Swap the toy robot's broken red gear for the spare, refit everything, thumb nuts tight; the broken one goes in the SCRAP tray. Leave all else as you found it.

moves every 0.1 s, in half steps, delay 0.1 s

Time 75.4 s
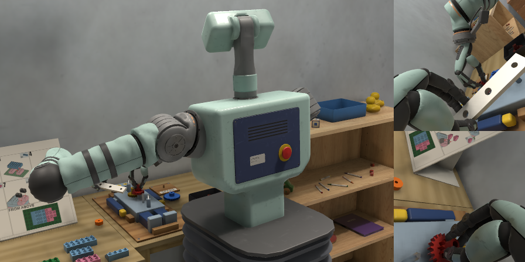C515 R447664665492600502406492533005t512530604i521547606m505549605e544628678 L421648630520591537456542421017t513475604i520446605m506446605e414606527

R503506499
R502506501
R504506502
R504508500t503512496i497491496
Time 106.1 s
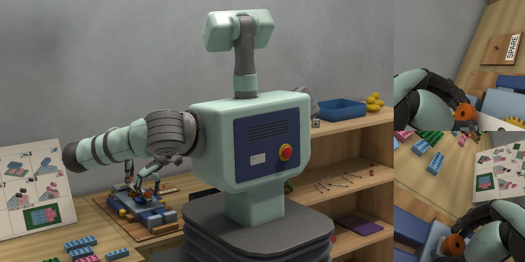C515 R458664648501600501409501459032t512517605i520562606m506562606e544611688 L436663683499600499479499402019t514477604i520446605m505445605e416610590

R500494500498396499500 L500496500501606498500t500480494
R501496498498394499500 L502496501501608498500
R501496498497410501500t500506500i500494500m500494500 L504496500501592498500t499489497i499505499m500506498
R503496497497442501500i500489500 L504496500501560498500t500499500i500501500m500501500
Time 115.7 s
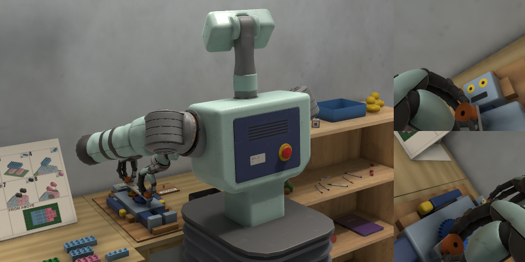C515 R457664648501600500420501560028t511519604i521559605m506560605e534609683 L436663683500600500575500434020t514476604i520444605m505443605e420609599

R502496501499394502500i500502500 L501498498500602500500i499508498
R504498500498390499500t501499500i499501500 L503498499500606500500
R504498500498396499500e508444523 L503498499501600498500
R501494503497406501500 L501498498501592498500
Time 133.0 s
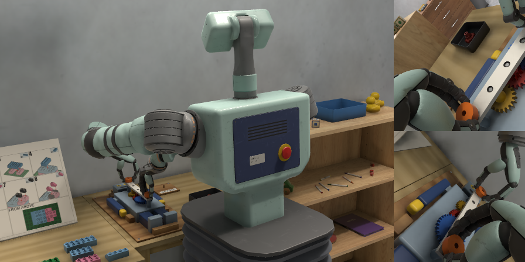C515 R457664647500600500446500584019t510523604i520554605m507557605e524603676 L436664684501600500405501469020t515477604i520444605m506446605e428607609

Lt496480494
Rt507514496i499496499m499492497 Lt497486496i499508498m500504499
R504496502500502500500t501504499i500499499m500498499 Lt499496499i500502499m500501499
R505496504500504500500t499499500i500501500m501500500 L503494499499504502500t500501500i500499500m500499500
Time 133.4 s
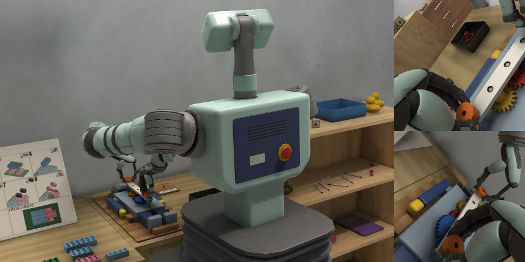C515 R457664647500600500446500584020t510523604i520554605m506557605e524603676 L436664684501600500405501469021t515478604i520444605m506445605e428607609

Rt499499500i500501500m501501500 Lt500501500i500499500m500499500
Rt500499500i500502500m501502500 L505494498500502500500t500502500i500499500m500498500
R503494499500502500500t500499500i500503500m500503500 L503492497t500502500i500498500m500497500
R503486499t500499500m500503500 L503486497t499502500i500497500
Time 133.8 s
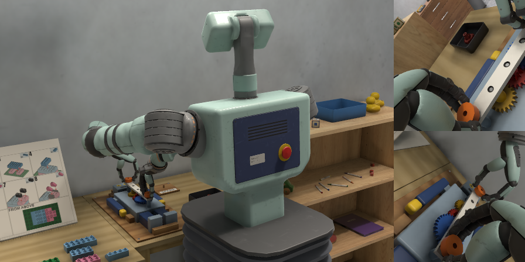C515 R457663648500600500448500585025t509520604i521557605m507559605e524603676 L436663684500600500404500471025t516480605i521442605m506443605e428606610

R503468499502500501500t502492500i500508501m499508500 L503468497502500501500t499507500i500492500m500492500
R505454498503496503500t502491500i499509501m499508500 L502450496506496502500t498509500i500491500m500491500
R512448498507484509500t503492500i499508500 L495442487513488506500t498507500m500492500
R520450500511476516500 L490442474521480507500
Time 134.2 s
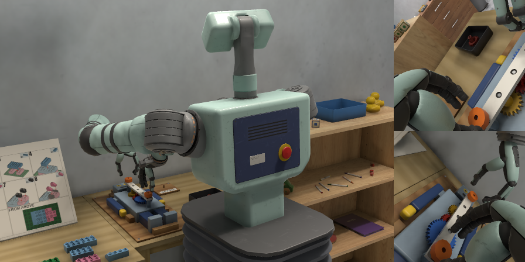C515 R458655648497600503444496582041t511512604i520565606m506567605e525598679 L435654683498600505406500467041t514488605i521433605m506434605e422603604

R528460501512472518500i500502500 L483454462524476506500
R534470502512472518500 L480464456525476507500t499501500
R538476503512472518500 L478472456525476507500
R540480504513472516500 L478474456525478507500i499500500e470490413
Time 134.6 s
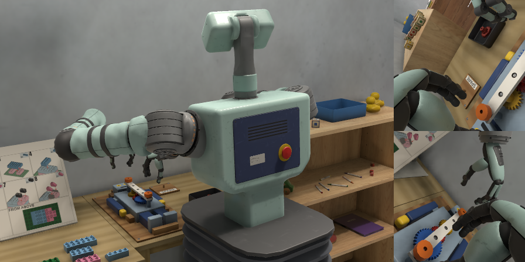C515 R464648649481598510429480567044t512511604i520567605m506568605e534596687 L430646675490597523414503450044t513489605i521432605m506433605e410601583

R541482505513472516500 L476476455525478508500
R543482506512474518500 L476476455523478508500
R543480506512474518500 L482478462517484505500
R543480506511474516500 L488484471512490503500
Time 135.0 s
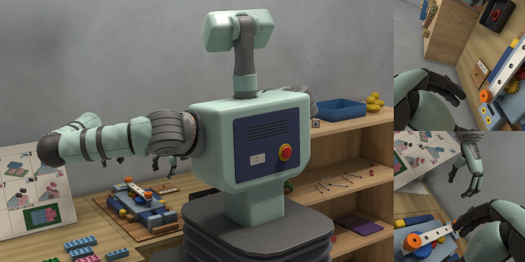C515 R472644650466593514420464549044t512511604i520567606m506568605e546595693 L424641666480591537422508438044t513489605i520432605m506433605e406598565

R537484505508480512500e544478523 L495490487
R527488503507486509500 L499496497
R514494502 L500498500500500500500
hold
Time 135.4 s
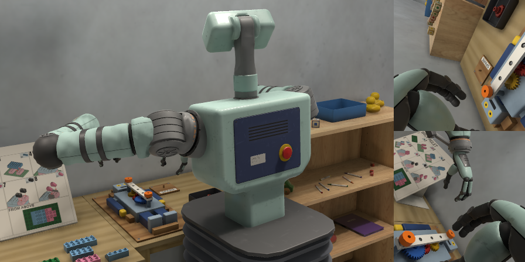C515 R478642651458590514418456537044t512511604i520567606m506568605e553592697 L423640664479590539423510437045t513489605i520432605m506433605e405598562

hold
R503496499
R503496499
hold
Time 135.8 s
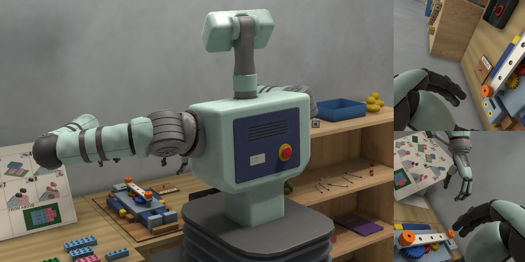C515 R478642651458590514418456538044t512511604i520567606m506568605e553592697 L423640664479590539423510437045t513489605i520432605m506433605e405598562

hold
hold
hold
hold
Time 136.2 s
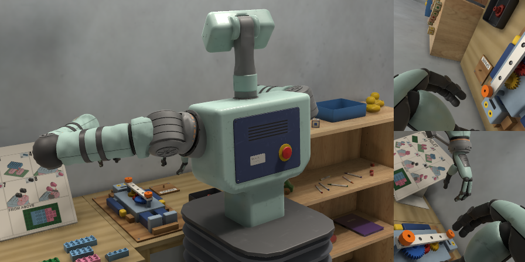C515 R478642651458590514418456538044t512511604i520567606m506568605e553592697 L423640664479590539423510437045t513489605i520432605m506433605e405598562

hold
hold
hold
hold
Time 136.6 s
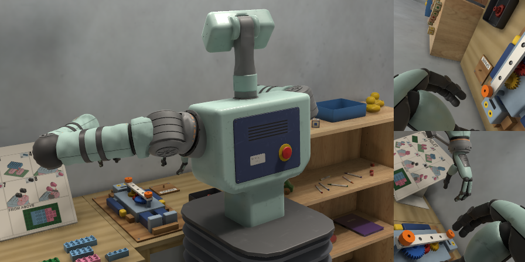C515 R478642651458590514418456538044t512511604i520567606m506568605e553592697 L423640664479590539423510437045t513489605i520432605m506433605e405598562

done
